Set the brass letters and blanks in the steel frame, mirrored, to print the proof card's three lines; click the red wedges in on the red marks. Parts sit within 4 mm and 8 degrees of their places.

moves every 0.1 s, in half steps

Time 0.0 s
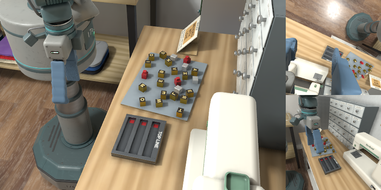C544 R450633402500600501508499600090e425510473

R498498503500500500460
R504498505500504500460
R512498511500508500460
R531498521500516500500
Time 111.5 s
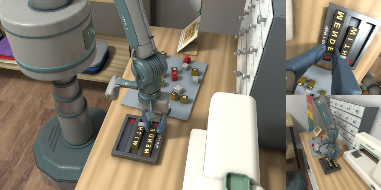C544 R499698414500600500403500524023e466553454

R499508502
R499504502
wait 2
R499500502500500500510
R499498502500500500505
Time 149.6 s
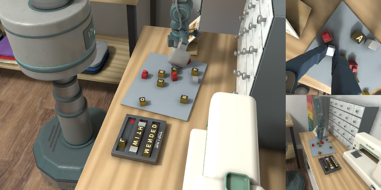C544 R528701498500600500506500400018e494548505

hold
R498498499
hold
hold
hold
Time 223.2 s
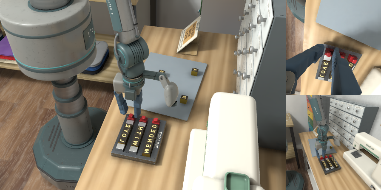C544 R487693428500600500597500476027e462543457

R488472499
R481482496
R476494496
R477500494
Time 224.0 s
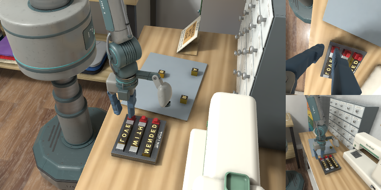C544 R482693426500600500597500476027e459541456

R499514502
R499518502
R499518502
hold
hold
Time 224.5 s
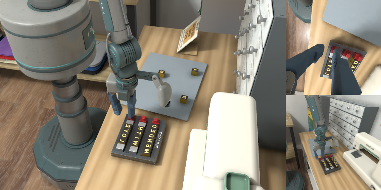C544 R482693426500600500597500476027e459542456

R496510502
R498500503
R499494502
R503486499
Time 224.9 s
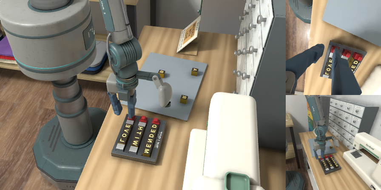C544 R482693426500600500597500476027e459541456

R518482498
R533484494
R542494492
R540500491
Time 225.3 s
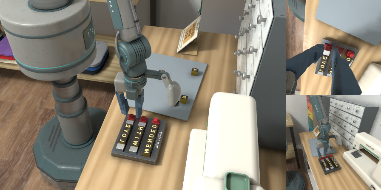C544 R489691424500600500597500476027e461541458

R528506495
R511508498
R502512501
R499514502
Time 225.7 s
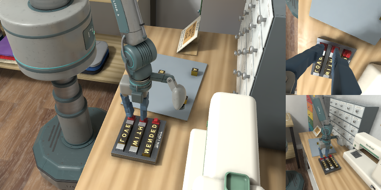C544 R492693423500600500597500476027e463544457

R499514502
R498518503
R499518502
hold
hold
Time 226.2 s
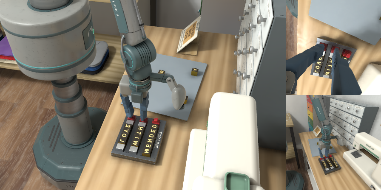C544 R492693423500600500597500476027e463545457

R498510503
R498500503
R501494503
R504486501
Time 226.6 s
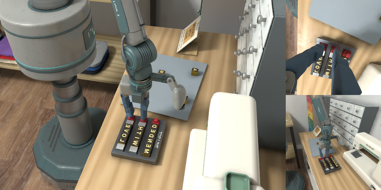C544 R492693423500600500597500476027e463544457

R518482498
R533484494
R542494492
R540500491
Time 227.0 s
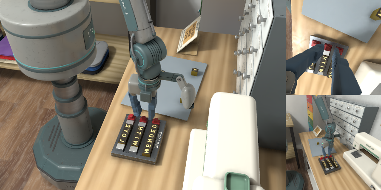C544 R500691422500600500597500476027e465545459

R526504494
R511510498
R502512501
R499512502
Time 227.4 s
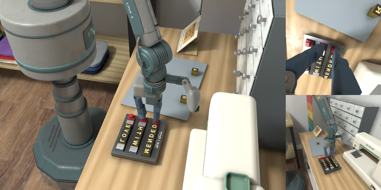C544 R502693421500600500597500476027e468548458

R498514503
R496518502
R498518503
R499518502
hold
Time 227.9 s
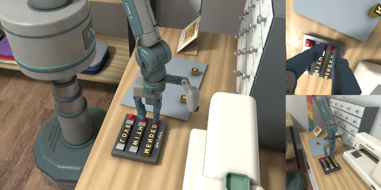C544 R502693421500600500597500476027e468548458

hold
R498494503
R496466502
R494420498
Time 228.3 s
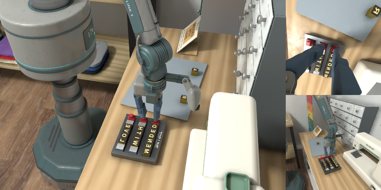C544 R502689421500600500597500476027e467547459

R486386495
R472390484
R459418472
R446456456
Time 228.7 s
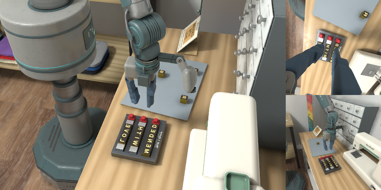C544 R496670416500600500597500476027e458533463

R434484448
R433496449
R442496458
R459496472
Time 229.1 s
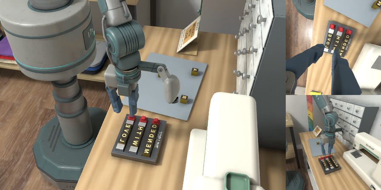C544 R484669406501600501597500476027e450532458

R475498483
R490498493
R496498499
hold
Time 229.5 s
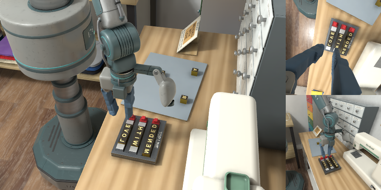C544 R482669404500600500597500476027e449532457

hold
hold
hold
hold
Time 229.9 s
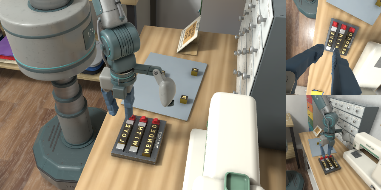C544 R482669404500600500597500476027e449532457

hold
hold
hold
hold
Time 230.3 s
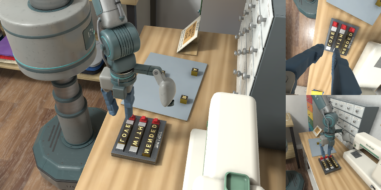C544 R482669404500600500597500476027e449532457

done
